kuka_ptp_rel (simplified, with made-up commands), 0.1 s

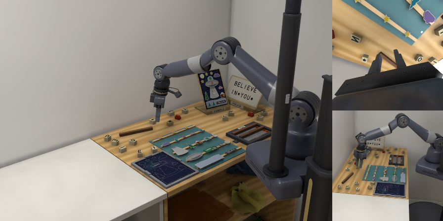R joints -43 66 44 4 63 -34, 533 453 85, 5 13 -99, -96 27 -1, 37. Torso joints 516. Base. Camera -1140 778 844, 90 -20 -39, -22 -98 -1

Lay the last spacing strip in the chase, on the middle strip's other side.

PTP_REL {A1 -0.33, A2 3.90, A3 -7.36, A4 0.29, A5 3.12, A6 -7.88}
